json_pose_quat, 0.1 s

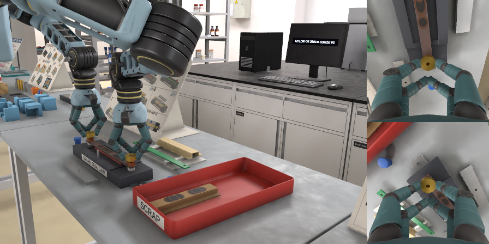R 364 -109 919, 0 0 -100, -80 60 0, 21, tips 18 -18 129, 19 19 130, -19 5 126, -19 -5 125. L 356 139 919, 0 0 -100, -99 14 0, 21, tips 19 18 130, 19 -18 131, -19 -4 125, -19 5 125. Base. Camera -53 -843 1232, 60 75 -27, 78 -62 0
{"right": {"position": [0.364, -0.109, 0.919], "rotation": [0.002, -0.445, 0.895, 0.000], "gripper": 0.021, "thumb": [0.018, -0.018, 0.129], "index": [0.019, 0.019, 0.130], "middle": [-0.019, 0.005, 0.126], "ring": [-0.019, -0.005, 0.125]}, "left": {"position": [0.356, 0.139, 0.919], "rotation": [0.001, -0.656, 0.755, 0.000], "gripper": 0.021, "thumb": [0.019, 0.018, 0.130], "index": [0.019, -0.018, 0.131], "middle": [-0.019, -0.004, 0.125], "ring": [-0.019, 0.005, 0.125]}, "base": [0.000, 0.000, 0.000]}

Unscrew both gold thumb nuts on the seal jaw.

{"right": {"position": [0.351, -0.105, 0.920], "rotation": [0.001, -0.740, 0.673, 0.001], "gripper": 0.006, "thumb": [0.018, 0.014, 0.111], "index": [0.019, -0.028, 0.094], "middle": [-0.019, -0.027, 0.099], "ring": [-0.019, 0.027, 0.099]}, "left": {"position": [0.343, 0.136, 0.920], "rotation": [0.000, -0.885, 0.466, 0.001], "gripper": 0.006, "thumb": [0.019, -0.012, 0.114], "index": [0.019, 0.026, 0.100], "middle": [-0.019, 0.023, 0.105], "ring": [-0.019, -0.022, 0.106]}}
